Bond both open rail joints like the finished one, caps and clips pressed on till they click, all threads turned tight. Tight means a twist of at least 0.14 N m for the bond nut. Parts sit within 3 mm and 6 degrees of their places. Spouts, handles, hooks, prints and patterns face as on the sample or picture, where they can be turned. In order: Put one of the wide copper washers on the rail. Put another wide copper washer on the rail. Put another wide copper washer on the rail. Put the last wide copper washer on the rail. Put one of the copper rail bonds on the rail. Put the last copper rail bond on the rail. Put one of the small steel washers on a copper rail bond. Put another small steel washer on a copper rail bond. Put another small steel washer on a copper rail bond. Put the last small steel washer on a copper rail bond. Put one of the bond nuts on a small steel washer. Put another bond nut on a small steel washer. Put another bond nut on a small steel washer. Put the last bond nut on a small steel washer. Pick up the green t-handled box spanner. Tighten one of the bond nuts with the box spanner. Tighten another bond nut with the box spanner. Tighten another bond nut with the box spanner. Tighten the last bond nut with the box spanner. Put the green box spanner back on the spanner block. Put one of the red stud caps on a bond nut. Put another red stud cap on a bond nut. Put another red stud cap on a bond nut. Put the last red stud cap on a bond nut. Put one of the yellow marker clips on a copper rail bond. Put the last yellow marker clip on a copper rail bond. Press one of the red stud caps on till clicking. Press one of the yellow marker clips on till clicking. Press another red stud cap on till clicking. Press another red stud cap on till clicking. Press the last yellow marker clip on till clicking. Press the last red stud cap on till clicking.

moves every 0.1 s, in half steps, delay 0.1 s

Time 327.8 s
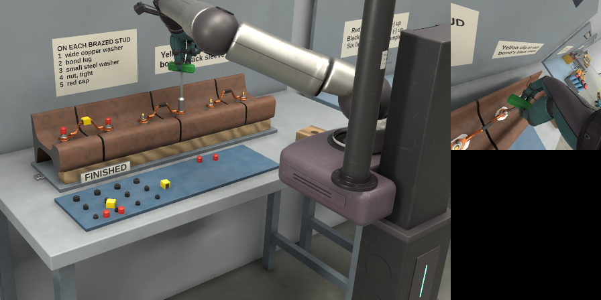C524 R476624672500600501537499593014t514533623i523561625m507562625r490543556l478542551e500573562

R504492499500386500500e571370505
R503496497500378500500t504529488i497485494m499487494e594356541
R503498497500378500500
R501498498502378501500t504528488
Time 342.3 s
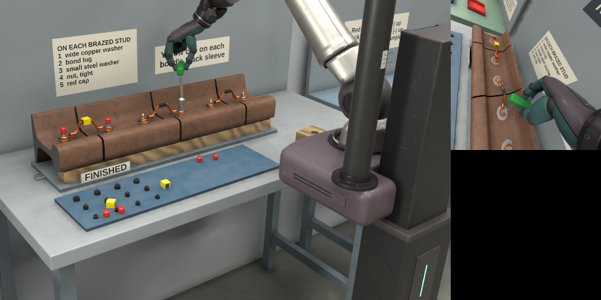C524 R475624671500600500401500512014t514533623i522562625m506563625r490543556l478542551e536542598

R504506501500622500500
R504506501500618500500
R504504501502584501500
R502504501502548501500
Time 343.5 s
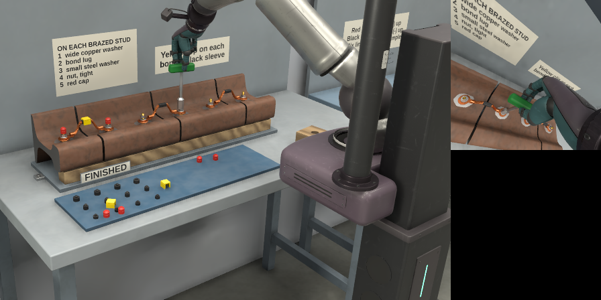C524 R476624672500600499460501592014t514533623i522562625m506563625r490543556l478542551e519544570

R503504497502584499500t503529487i499485494m499485493
R503502497502548499500
hold
hold
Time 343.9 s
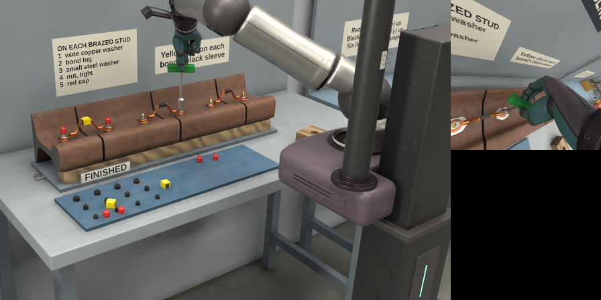C524 R475625672500600501503499600014t514533623i523561625m506563625r490543556l478542551e505561560

R502502499
hold
R502498499
R504488499
R502484499500480500500
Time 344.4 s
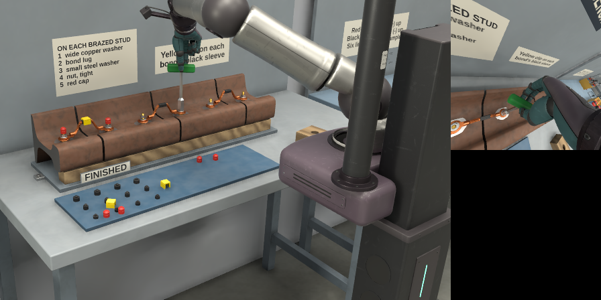C524 R475625672500600501504499600014t514533623i523561625m506563625r490543556l478542551e505562560

R502484501500442500500e546430521
R504492499498408501500e581390552
R504496499499388502500
R502496499499382502500
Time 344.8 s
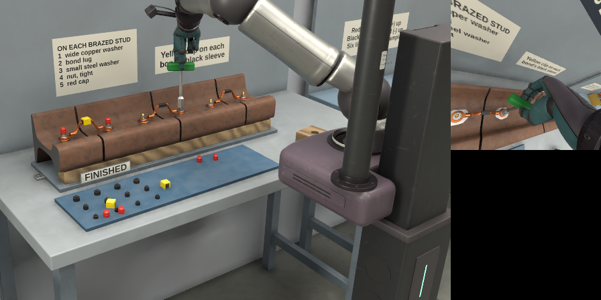C524 R475623672501600500479501598014t514533623i523561625m506563625r490543556l478542551e511553563

R501492498502380501500
R501490498501378502500e596458616
R501490498501378502500
R501492498501376504500
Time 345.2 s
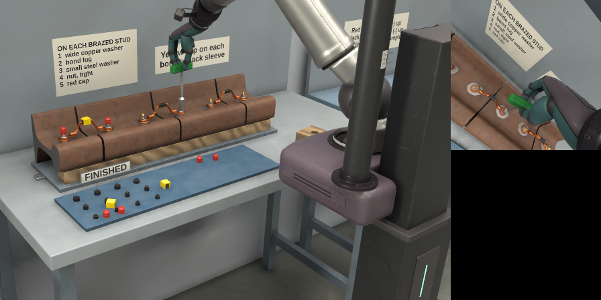C524 R475623671502600500422502563014t514533624i523561625m506563625r490543556l478542551e529538581

R502494499499378504500
R504500499499398504500
R506512500499436502500
R504516499499492502500
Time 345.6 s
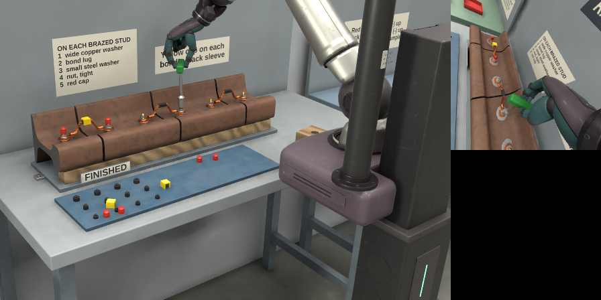C524 R475623671501600501400501500014t514533623i523561625m506563625r490543556l478542551e536542598

R502512499498550499500e487484463
R502504499498570499500e485474442
R503504497500554500500
Rt505530487i498485494
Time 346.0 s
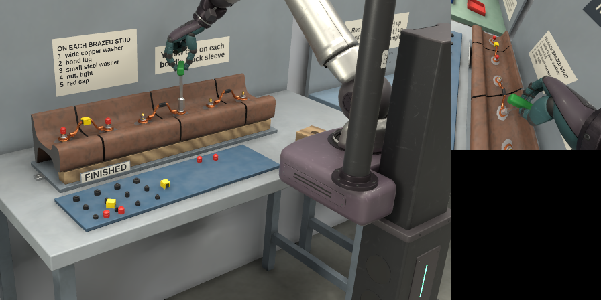C524 R475624671500600500400500510014t514533623i523561625m506562625r490543556l478542551e536541596

R504504501
hold
hold
R502504499498540499500
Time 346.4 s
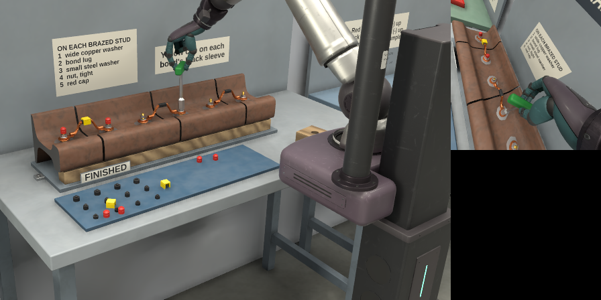C524 R475624671500600501402500521014t514533624i523561625m506562625r490543556l478542551e535540593

R502504499500572500500
R502504499500570500500
hold
R504504501500518500500
